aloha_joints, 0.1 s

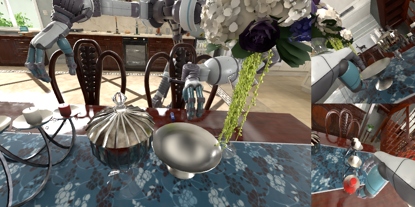R joints 115 9 -93 68 -116 61 -122, 913 162 260, -2 9 -100, 99 17 0, 70, tips 21 13 153, 30 103 154, 6 103 154. L joints 11 62 -10 124 -28 -74 92, 617 548 136, 53 45 -72, -54 -47 -69, 43, tips 22 -26 153, 30 -89 155, 6 -90 154. Torso joints 463. Camera 1070 756 441, -66 -57 -49, -67 74 4
[0.186, 1.090, -0.169, 2.165, -0.486, -1.297, 1.607, 0.36, 0.022, -0.026, 0.153, 0.030, -0.089, 0.155, 0.006, -0.090, 0.154, 2.015, 0.166, -1.627, 1.182, -2.018, 1.057, -2.129, 0.59, 0.021, 0.013, 0.153, 0.030, 0.103, 0.154, 0.006, 0.103, 0.154, 0.463]

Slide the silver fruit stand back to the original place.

[0.119, 1.127, -0.117, 2.259, -0.460, -1.364, 1.599, 0.52, 0.022, -0.015, 0.153, 0.030, -0.100, 0.155, 0.006, -0.101, 0.154, 2.014, 0.164, -1.627, 1.179, -2.016, 1.057, -2.132, 0.59, 0.021, 0.012, 0.153, 0.030, 0.104, 0.154, 0.005, 0.104, 0.154, 0.463]
